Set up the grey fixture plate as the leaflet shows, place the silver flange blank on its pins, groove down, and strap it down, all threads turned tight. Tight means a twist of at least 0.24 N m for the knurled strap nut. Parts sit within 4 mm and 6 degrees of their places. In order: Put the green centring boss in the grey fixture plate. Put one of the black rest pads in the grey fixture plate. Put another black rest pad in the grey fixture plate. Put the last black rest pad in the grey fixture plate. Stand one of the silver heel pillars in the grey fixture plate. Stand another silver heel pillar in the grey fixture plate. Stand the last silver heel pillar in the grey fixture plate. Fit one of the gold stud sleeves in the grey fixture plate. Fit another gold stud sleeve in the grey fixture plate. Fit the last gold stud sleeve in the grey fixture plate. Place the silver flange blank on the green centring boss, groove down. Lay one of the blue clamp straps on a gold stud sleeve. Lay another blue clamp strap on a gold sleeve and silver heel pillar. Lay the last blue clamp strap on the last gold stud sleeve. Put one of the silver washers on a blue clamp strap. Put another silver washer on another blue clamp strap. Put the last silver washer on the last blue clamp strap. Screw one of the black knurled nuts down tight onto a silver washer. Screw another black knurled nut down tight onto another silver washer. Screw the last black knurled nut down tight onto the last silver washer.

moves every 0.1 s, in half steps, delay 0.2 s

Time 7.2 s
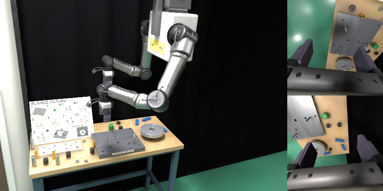C522 R444652672500600500462500593094e513632707 L454667566500600500462500593094e528620530

hold
R510506497 L512500502
R527516495 L529498509
R552530492 L556498515
R574538492 L578498521
R593542497 L593498525
R603540505 L603498528
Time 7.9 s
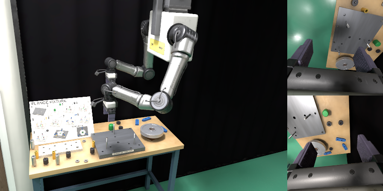C522 R451656671500600500462500593094e519631708 L462667568500600500462500593094e532622529

R606532515 L598498529
R607524522 L590498523
R603516528 L571498521
R593510531 L552498516
R570504529 L527498508e515498493
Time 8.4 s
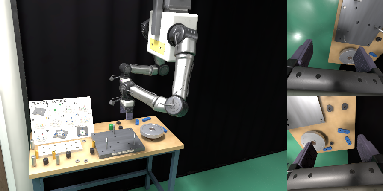C522 R479665674500600500462500593094e547623714 L487666575500600500462500593094e552625527

R550502519
R528500511
L500500500
hold
hold
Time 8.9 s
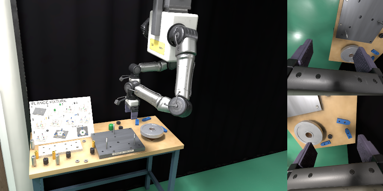C522 R494666680500600500462500593094e564611720 L493666577500600500462500593094e556625526

hold
B500500498
B501500493
B502500486
B503500479
B504500473
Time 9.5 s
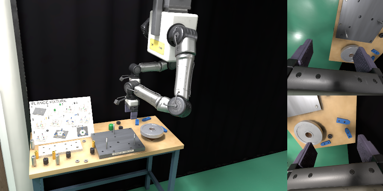C522 R494666680500600500464500593094e565611720 L492666577500600500463500593094e555624525

B506500466
B507501459
B508501453
B509501448
R499500502 B510501443
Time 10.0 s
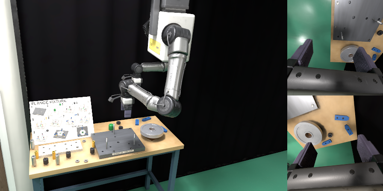C522 R498666685500600500475500597094e572611717 L483666583500600500475500597094e541625524

B511502437
B512503432
B513504428
B513505425
B514506423
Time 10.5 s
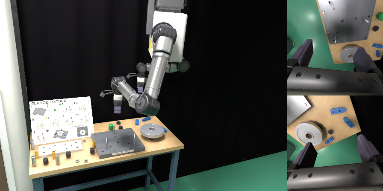C522 R507666692500600500498500600094e586611706 L469666596500600500498500600094e513625525

B515507419
B515508417
B514509416
B513510415
B513511415
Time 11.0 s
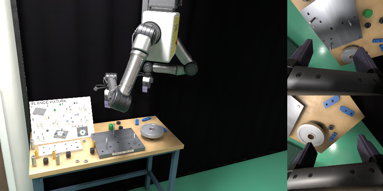C522 R521666695500600500528500596094e600611686 L456666615500600500528500596094e478625534

B513512415
B512513416
B510513417
B509513419
B508513422
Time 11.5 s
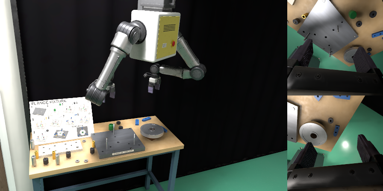C522 R536666691500600500557500582094e608611658 L449666635500600500557500582094e444625552

B507513425
B505512429
B504511433
B504510437
B503509442
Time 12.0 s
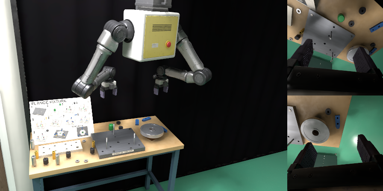C522 R548666681500600500577500563094e608611629 L449666652500600500577500563094e421625574

B502508447
B501507453
B501507459
B501506466
B500504472
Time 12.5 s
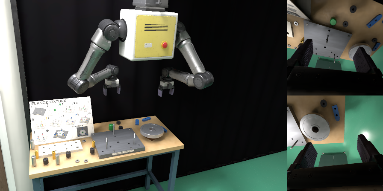C522 R557666672500600500589500547094e604611607 L454666663500600500589500547094e410625593

B500503479
B500502486
B500501493
hold
hold
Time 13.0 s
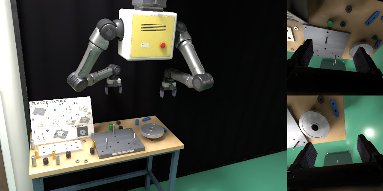C522 R559666667500600500592500539094e601611597 L456666667500600500592500539094e406625602

hold
hold
hold
R500504500 L500504500
R500514500e500514500 L500514500e500514500
R500528500e500530500 L500528500e500530500
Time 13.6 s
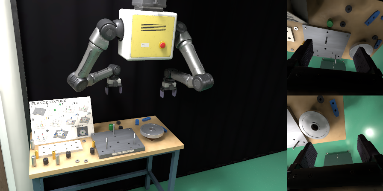C522 R560666667500600500592500539094e601611597 L456666667500600500592500539094e406625603

R500540500e500540500 L500540500e500542500
R500548500e500542500 L500548500e501542498
R500552500e500542500 L500552500e501542498
R500546500e500542500 L500546500e500542500
R500540500e500542500 L500540500e500542500
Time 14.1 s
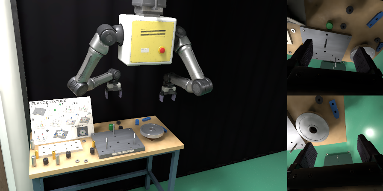C522 R560676667500600500592500539094e601619597 L456676667500600500592500539094e406632602

R500538500e500542500 L500540500e500542500
R500544500e500542500 L500544500e500542500
R500544500e500542500 L500544500e500542500
R500540500e500542500 L500540500e500542500
R500538500e500542500 L500538500e500542500
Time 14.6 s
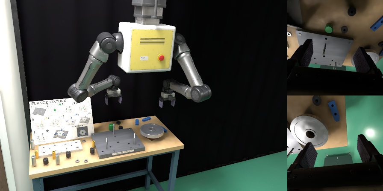C522 R560688667500600500592500539094e601630597 L456688667500600500592500539094e406643602

R500540500e500542500 L500540500e500542500
R500542500e500542500 L500542500e500542500
R500538500e500542500 L500538500e499542502
R500528500e500540500 L500528500e499540504
R500514500e500524500 L500514500e499524502
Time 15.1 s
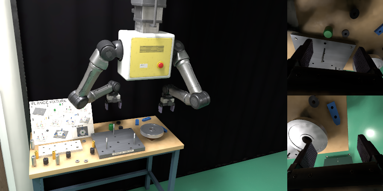C522 R560699667500600500592500539094e601641597 L456699667500600500592500539094e406655602

hold
hold
hold
L500502500
L500502500500500500460
L497498490500496500460
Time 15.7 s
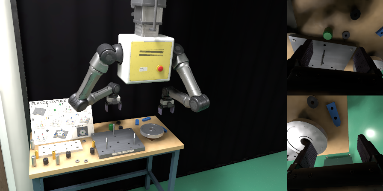C522 R560701667500600500592500539094e601647597 L456701667500600500592500539094e406660603

L493492478500488500460
L489512466500482500463
L490546460500478500500
L492576465500482500500
L494594476500488500500
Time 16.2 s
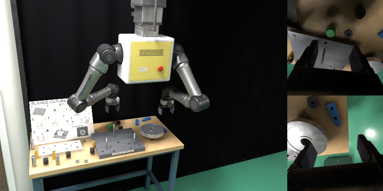C522 R560701667500600500592500539094e601647597 L455703662500600500588500548068e406660598

L495586490
L500564496
L500536500
hold
hold
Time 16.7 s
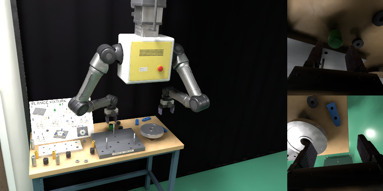C522 R560701667500600500592500539094e601647597 L454723657500600500584500554053e409661590

L500502500
L500514500
L502526501
L502534501e506504507
L500534500e504504506
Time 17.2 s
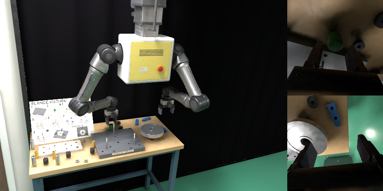C522 R560701667500600500592500539094e601647597 L454726657500600500584500554053e410662590

L497526501e505504504
L500518500e506502502
L502510501e504500501
Le502500501
L500500500
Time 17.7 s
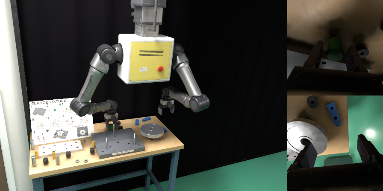C522 R560701667500600500592500539094e601647597 L454733657500600500584500554053e412663592

hold
L500500500500498500460
L500500500500498500460
L500500500500500500460
hold
L500500500500500500460
L500500500500500500460
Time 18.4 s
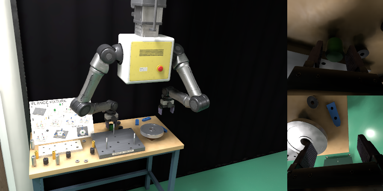C522 R560701667500600500592500539094e601647597 L454733657500600500584500555050e412663592

L500500500500500500490
L500500500500500500490
L500500500500500500490
L500498500
L500492500
L500476500
L501458498
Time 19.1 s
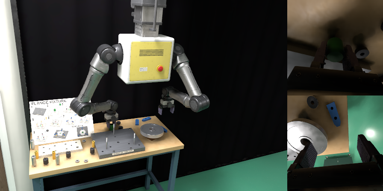C522 R560701667500600500592500539094e601647597 L454733657500600500584500555038e412663592

L504430491
L508406479499502502500
L512398462499504502500e474484479
L520404443500506500500
L527420423500508500500
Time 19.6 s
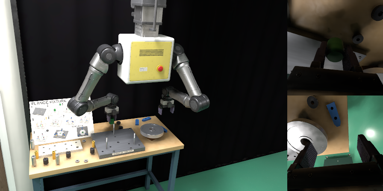C522 R560701667500600500592500539094e601647597 L455715654500600500584500554038e408661589

L534436406498510499500
L539454397498510499500
L539470391500510500500
L539486391500510500500e499476435
L537502397498510499500e499476442
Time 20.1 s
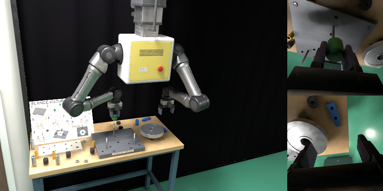C522 R560701667500600500592500539094e601647597 L463698631500600500588500547038e405656576

L530530415498508499500e503480452
L524556432500506500500e505486464
L516578457500504500500e507494481
L509586478e510502495
L504572491500502500500
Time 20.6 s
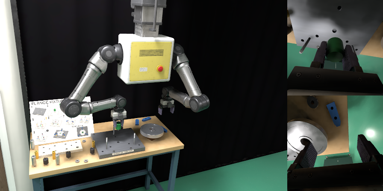C522 R560701667500600500592500539094e601647597 L472705608500600500592500540038e405651562

L501550496
L498524499
hold
L500498500
hold
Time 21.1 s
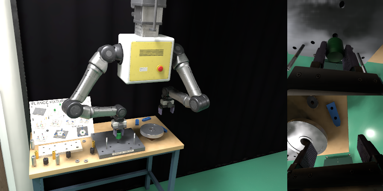C522 R560701667500600500592500539094e601647597 L472719606500600500592500539038e408652561

hold
hold
L499514502
L501526503501500498500
L501528503
L500522500
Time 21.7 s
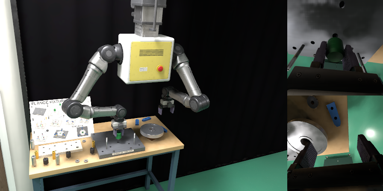C522 R560701667500600500592500539094e601647597 L473720606500600500592500539038e408652561

L500520500
L500518500
L500518500
L500518500
L500512500
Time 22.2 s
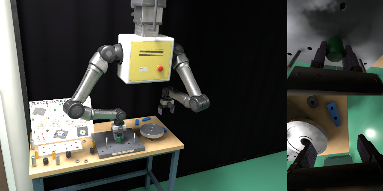C522 R560701667500600500592500539094e601647597 L473727606500600500592500539038e409653562

hold
hold
L500502500500500500510
hold
hold
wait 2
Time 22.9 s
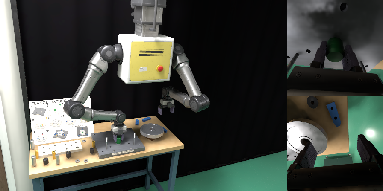C522 R560701667500600500592500539094e601647597 L473729606500600500592500539038e410654562

hold
L500488500
L500466500
L497452497e482490495
L491450495e478486496
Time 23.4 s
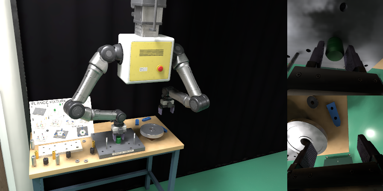C522 R560701667500600500592500539094e601647597 L473728606500600500592500539048e410653562

L473458487
L445470470
L418482456
L400490447
L395496445
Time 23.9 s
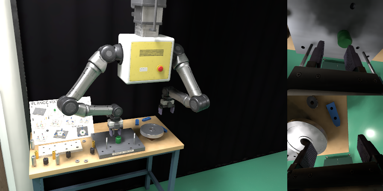C522 R560701667500600500592500539094e601647597 L464717602500600500592500539048e402647559

L393500444e423404494
L393502444e431406501
L391504443
L392504442
R500500500 L391504443
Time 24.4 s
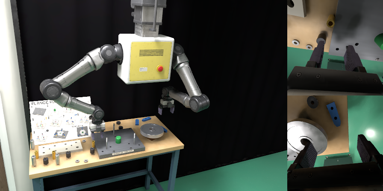C522 R560701667500600500592500539094e601647597 L436716587500600500592500539048e381622556

L393506444
L393510444
L402516448
L416520457499500502500
L443524470
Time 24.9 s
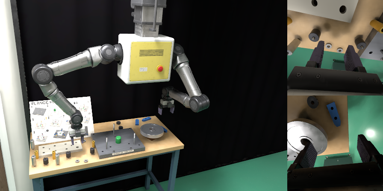C522 R560701667500600500592500539094e601647597 L407718572500600500592500539048e371602557

L470530484
L491526495
L498512499
hold
L500500500
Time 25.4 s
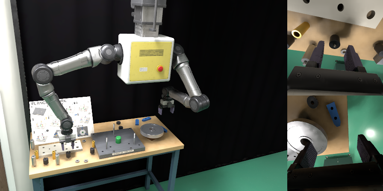C522 R560701667500600500592500539094e601647597 L396725566500600500592500539048e370601557

hold
hold
L502514501500500500496
L502530501
L504538501
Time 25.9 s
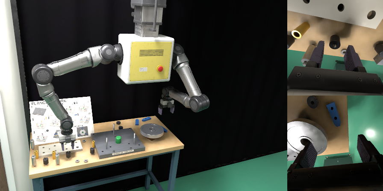C522 R560701667500600500592500539094e601647597 L396725566500600500592500539048e371601557

L502538501
L497530501
L498520499
L500510500
hold
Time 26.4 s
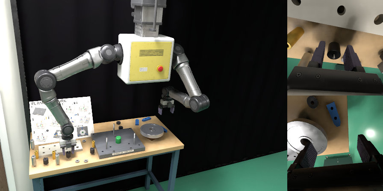C522 R560701667500600500592500539094e601647597 L396734566500600500592500539044e374609556

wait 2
L500500500500500500460
L500500500500500500460
L500500500500500500460
L500500500500500500460
hold
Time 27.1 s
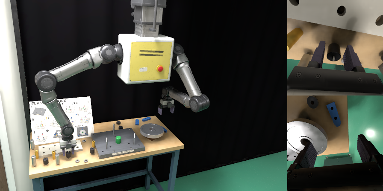C522 R560701667500600500592500539094e601647597 L397735566500600500592500539041e374611556

hold
L500498500
L500496500
L500486500
L502472501
L515456506500504500500
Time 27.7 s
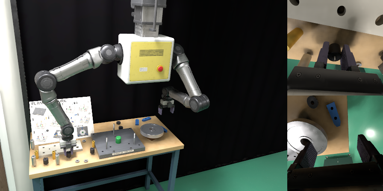C522 R560701667500600500592500539094e601647597 L397735567500600500592500539028e374610556

L537442516500508500500
L559440531500514500500
L577452544500520500500
L587466557501522498500
L588476566501522498500e511542511
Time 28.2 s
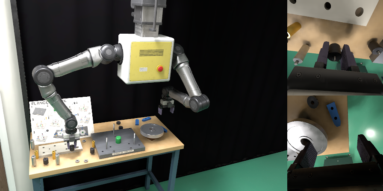C522 R559701667500600500592500539094e601647597 L404723570499600500594501533028e371603557

L585484573500522500500
L583490574500522500500
L588494568500524500500
L593496559500524500500
L598500542500522500500
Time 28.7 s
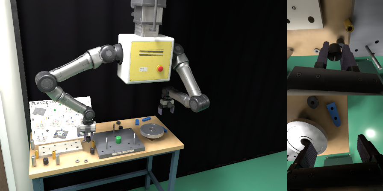C522 R559701667500600500592500539094e601647597 L427716588500600500599500513028e375614559

L604502518501522498500
L598508497501520498500
L583514480500514500500
L556520476500508500500
L530524484500504500500
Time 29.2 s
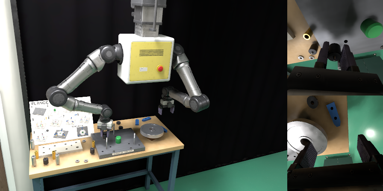C522 R560701667500600500592500539094e601647597 L453717596500600500600500492028e388635560

L508520495500502500500
L503510499
Le497502507
hold
hold
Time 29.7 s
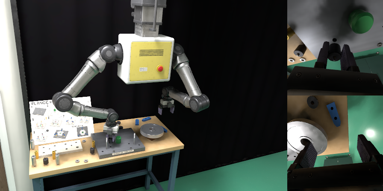C522 R560701667500600500592500539094e601647597 L461722593500600500599500488028e395641559

hold
L497510501
L497520503
L497522501
L500518500
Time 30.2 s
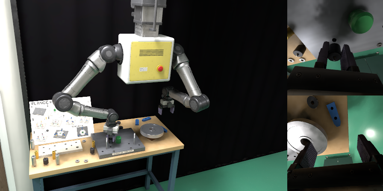C522 R560701667500600500592500539094e601647597 L461723593500600500599500488028e395642560

L500516500
L500516500
L498518499
L500518500
L500512500
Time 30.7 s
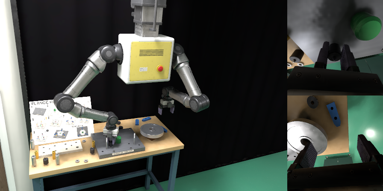C522 R560701667500600500592500539094e601647597 L461728593500600500599500488028e396643560

hold
hold
L498500499500500500515
hold
hold
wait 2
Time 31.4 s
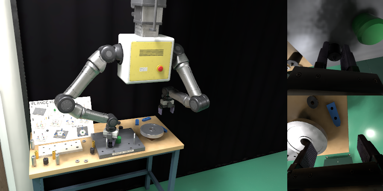C522 R560701667500600500592500539094e601647597 L461731593500600500599500488028e397644561

hold
hold
hold
L502490501
L502472501
L496448499500502500500
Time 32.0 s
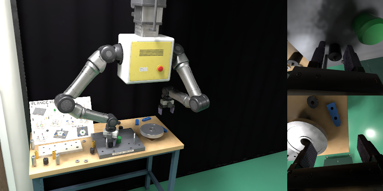C522 R560701667500600500592500539094e601647597 L461731593500600500599500488043e397644561

L491424495500504500500
L477418487504512500500
L457428477509522499500
L434446466511532498500
L416470455517542496500
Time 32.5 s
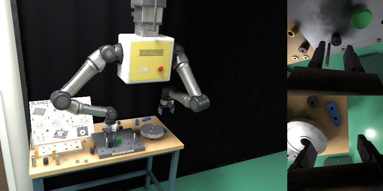C522 R560701667500600500592500539094e601647597 L459716592501600501599500484043e391637558

L409494452518546492500
L415518453516544491500
L431540463511534494500
L454560474508524495500
L475562486505514498500e506522507
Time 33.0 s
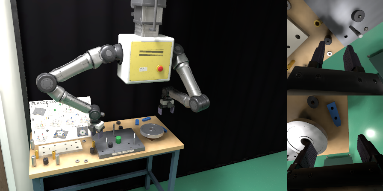C522 R559701667500600500592500539094e601647597 L438710581508599514586500450043e374611557

L491550495
L497530501500500500500
L500514500
hold
hold
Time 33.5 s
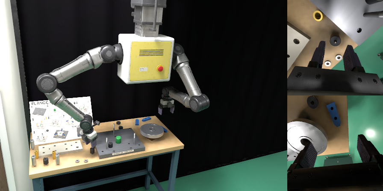C522 R560701667500600500592500539094e601647597 L431723577513598517580500440043e375614558

hold
L502516501
L502532501
L502540501
L500540500
